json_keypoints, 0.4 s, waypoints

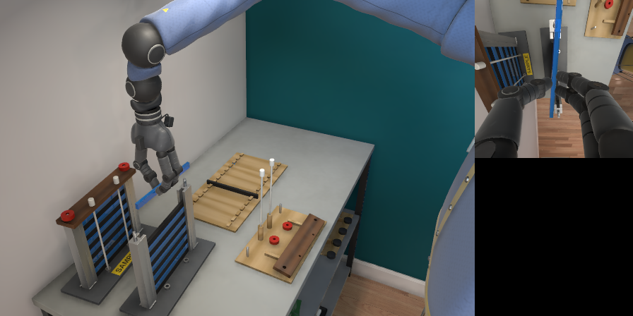R 808 -25 314, -1 0 -100, -100 2 1, 3, tips 0 -13 176, 15 12 177, -15 12 178. Base. Camera 217 637 907, 41 -75 -52, -88 -47 -2
{"arm": {"points": [809.1, -25.1, 433.5, 819.6, -25.7, 313.4, 796.6, -25.1, 313.6], "thumb": [0.0, -13.4, 176.0], "index": [15.2, 12.2, 177.4], "middle": [-15.2, 12.0, 177.5]}, "base": [0.0, 0.0, 0.000]}

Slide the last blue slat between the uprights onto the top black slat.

{"arm": {"points": [798.1, 7.3, 404.0, 806.8, 8.6, 283.9, 786.9, 6.9, 284.1], "thumb": [0.0, 1.9, 168.8], "index": [15.2, -0.2, 172.5], "middle": [-15.2, -0.7, 172.5]}, "base": [0.0, 0.1, 0.000]}
